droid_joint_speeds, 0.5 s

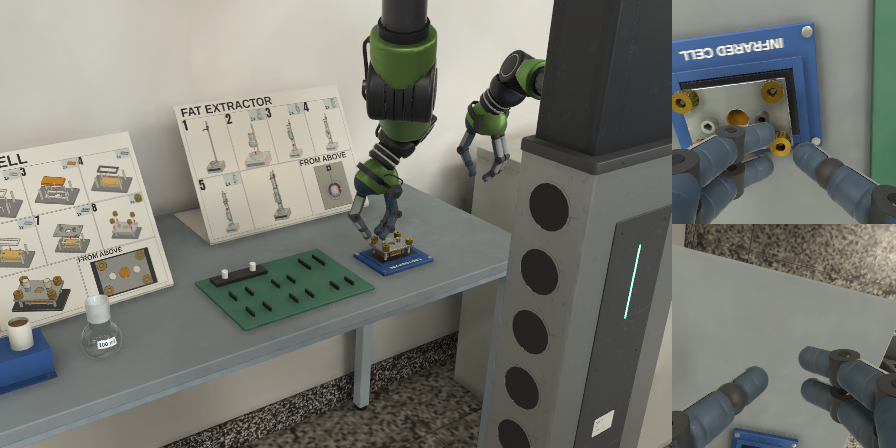R joints 20 -19 106 28 -58 132, 389 -290 142, 0 0 -100, -95 -32 0, 20, tips 0 -19 146, 12 18 146, -12 18 146. L joints -45 11 61 -33 -95 -54, 401 -11 61, 1 -1 -100, 22 98 -1, 12, tips 0 15 145, 12 -15 147, -12 -14 146. Torso joints 803. Base. Camera -678 854 681, 75 -53 -40, -57 -82 2

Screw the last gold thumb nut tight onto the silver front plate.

[0.00, 0.00, 0.00, 0.00, 0.00, 0.00, 0.84, 0.000, 0.000, 0.000, 0.000, 0.000, 0.000, 0.000, 0.000, 0.000, 0.29, 0.18, -0.26, 1.14, -0.33, 1.78, 0.91, 0.000, 0.000, 0.000, 0.000, 0.000, 0.000, 0.000, 0.000, 0.000, 0.000, 0.000, 0.000, 0.000]
